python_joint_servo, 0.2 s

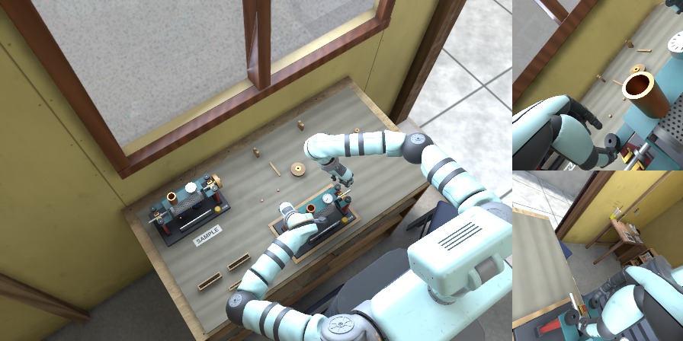R joints 73 26 -78 64 153 -142 -97, 437 -130 196, 0 1 -100, -90 -44 0, 19, tips 13 17 104, 13 61 105, 5 37 63. L joints 47 39 -64 112 51 -94 100, 443 87 170, 1 0 -100, -99 11 0, 19, tips 13 -18 104, 13 -61 105, 5 -36 62. Torso joints 385. Base. Camera 50 435 1609, 37 -22 -90, -56 -83 -3
right.servo_j([1.278, 0.461, -1.353, 1.123, 2.671, -2.480, -1.695])
right.gripper.move(0.019)
right.move_thumb(0.013, 0.017, 0.104)
right.move_index(0.013, 0.061, 0.105)
right.move_middle(0.005, 0.037, 0.063)
left.servo_j([0.823, 0.688, -1.125, 1.950, 0.887, -1.642, 1.753])
left.gripper.move(0.019)
left.move_thumb(0.013, -0.018, 0.104)
left.move_index(0.013, -0.061, 0.105)
left.move_middle(0.005, -0.036, 0.062)
torso.move(0.385)
base.move(0.000, 0.000, 0.000)

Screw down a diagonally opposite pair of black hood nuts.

right.servo_j([1.311, 0.445, -1.426, 1.173, 2.589, -2.479, -1.888])
right.move_index(0.013, 0.062, 0.105)
right.move_middle(0.006, 0.037, 0.062)
left.servo_j([0.824, 0.690, -1.124, 1.951, 0.890, -1.644, 1.753])
left.move_thumb(0.013, -0.017, 0.104)
